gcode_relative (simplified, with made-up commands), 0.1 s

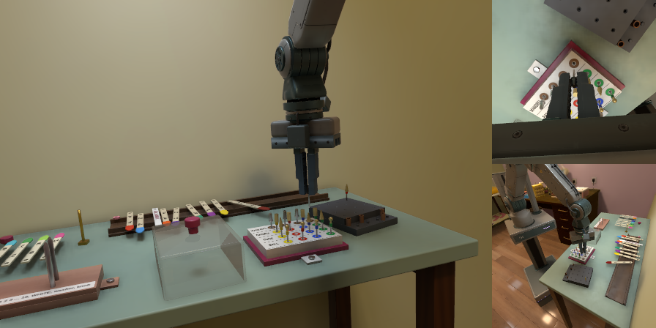R 596 171 84, 0 0 -100, -34 -94 0, 7. Camera -25 176 232, 97 16 -16, 15 -99 -8

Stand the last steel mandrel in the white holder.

G91 G1 X-0.3 Y-0.6 Z-0.6 A0.0 B0.0 C0.0 S0.5
